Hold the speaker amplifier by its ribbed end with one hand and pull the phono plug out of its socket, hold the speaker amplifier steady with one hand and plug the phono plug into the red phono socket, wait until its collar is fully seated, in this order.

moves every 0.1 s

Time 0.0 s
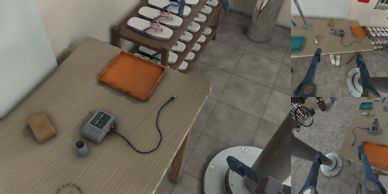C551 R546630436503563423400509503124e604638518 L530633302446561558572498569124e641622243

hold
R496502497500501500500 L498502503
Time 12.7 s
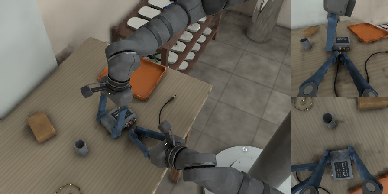C551 R471688371477595480436500577064e549618438 L492687365436542565576521561009e609664289

L507500513500498500500
L505500512500498500500
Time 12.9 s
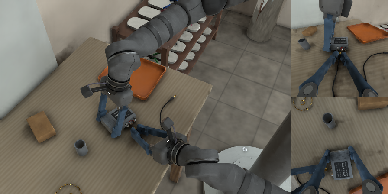C551 R471688371477595480436500577064e549618438 L493687367436542564576521562009e610665290

L502500510
hold
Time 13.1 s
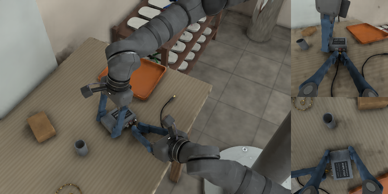C551 R471688371477595480436500577064e549618438 L493687369435542563575521563009e611666292

hold
hold
hold
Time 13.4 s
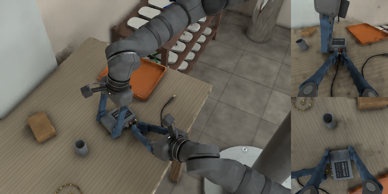C551 R471688371477595480436500577064e549618438 L493687369435542563575521563009e611666292

L499500501
L498500502
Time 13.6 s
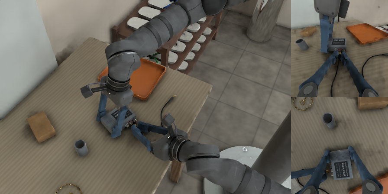C551 R471688371477595480436500577064e549618438 L493687369435542563575521563009e611666292

L497500503
L496500503
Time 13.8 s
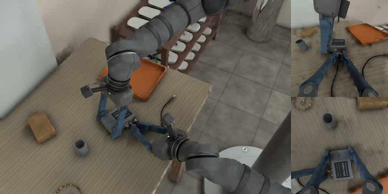C551 R471688371477595480436500577064e549618438 L493687370435542563575521563009e610666293

L496500504
L496500504
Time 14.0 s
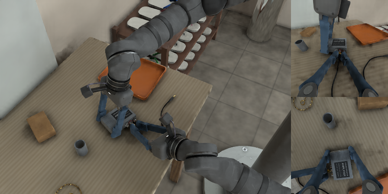C551 R471688371477595480436500577064e549618438 L492687370435542563575521563009e610666293

L497500504
L498500503
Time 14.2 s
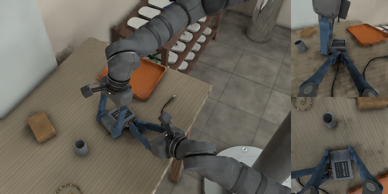C551 R471688371477595480436500577064e549618438 L491687371435542563575521563009e609666294

L499500502
hold
hold
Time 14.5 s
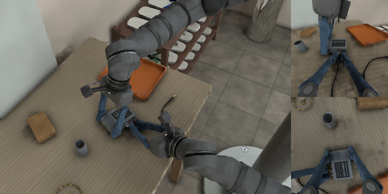C551 R471688371477595480436500577064e549618438 L491687371435542563575521563009e609666294

R501500498500502500500 L498500503
R502500497500504500500 L497499504
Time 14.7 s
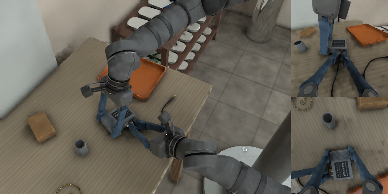C551 R471688371476595480436500577064e549618438 L491687371435542563575521563009e609666294

R503500496500506500500 L496499506
R504501494500507500500 L495499507501500499500
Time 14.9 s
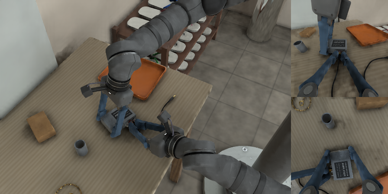C551 R471688372475595481438500578064e549618438 L491687372435543563575521563009e608666294

R505501492500507499500 L494499508503500497500
R506501491499506499500 L494499508506500494500
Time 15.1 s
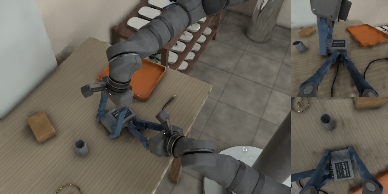C551 R470688372475595482440499580065e549618438 L491687372436543563575518563009e608666295

R507500490499505499500 L494499507510500490500
R507500491499505499500 L494499507513500486500e487498508
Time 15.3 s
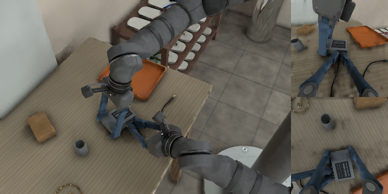C551 R471688371474595483441498581065e550618438 L490687373439544566576510564009e606665295

R507500491 L495499506515500484500
L494498506515500484500
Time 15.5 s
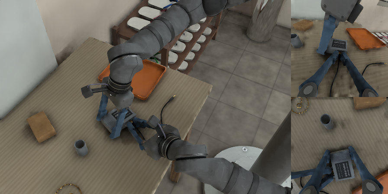C551 R470688371474595483442498581065e550618438 L490687373443544569577498564009e605665296

R508500490498504498500 L494498506513500487500
L494498506510499491500
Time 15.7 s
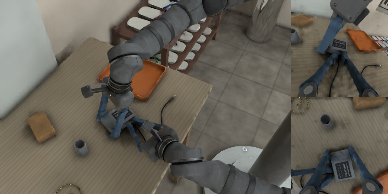C551 R470688371473595483442498581065e550618438 L490687373446544572576489564009e603664296

hold
hold
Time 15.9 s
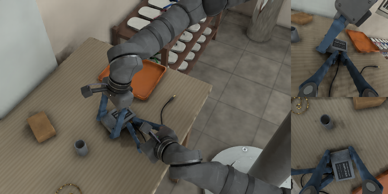C551 R470688371474595483442499582065e550618438 L490687373447543573575484564009e603664296

hold
R508500491e499497498
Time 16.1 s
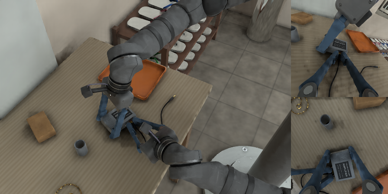C551 R470688371474595483442499582065e550618437 L490687373447543573575483564009e603664296

R507500492499501498500e499496499 L495499505
R506500494499499498500e498495501 L496499503
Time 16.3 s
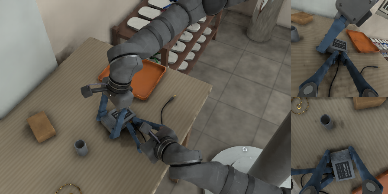C551 R470688371474595483442499581065e549617438 L490687373447543573575483564009e603664296

R505500497499497498500 L497500502
R503500500499495498500 L498500500
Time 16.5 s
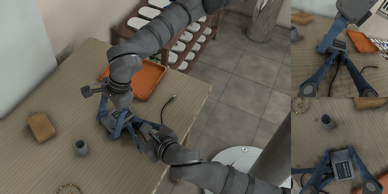C551 R470688371474595482441499581065e549616438 L490687373447543573575483564009e603664296

R502500502499495499500 L499500499
R500500503499495499500 L500500497500501500500
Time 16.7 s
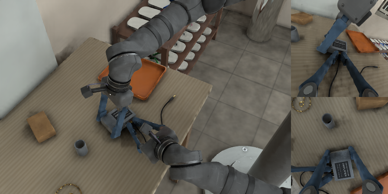C551 R471688371475595481438500578065e549616438 L490687373447542574575483564009e603664296

R500500502
R500500501 L499501498
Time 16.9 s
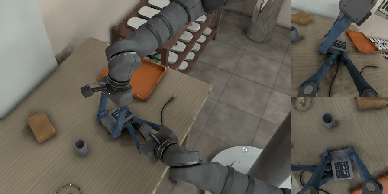C551 R471688371476595480437501578064e549616439 L490687373447542574575483563009e603664296

L499501499
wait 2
R501500500500499500521 L500501499500500500511
hold
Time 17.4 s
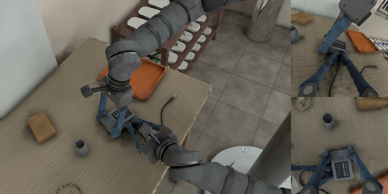C551 R471688371476595480437500578064e549616439 L490687373447542574575483563009e603664296

hold
hold
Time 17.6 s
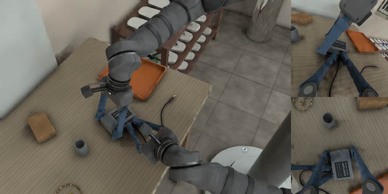C551 R471688371476595480437500577085e549616439 L490687373447542574575483563015e603664296

hold
hold
L500499498
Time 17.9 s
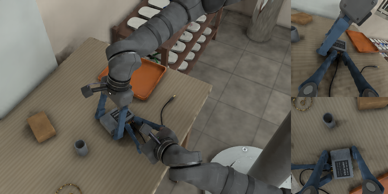C551 R471688371476595480436500577085e549616439 L490687373447542574575483563020e603664296

L502495497
R501495501 L505489493499500499500
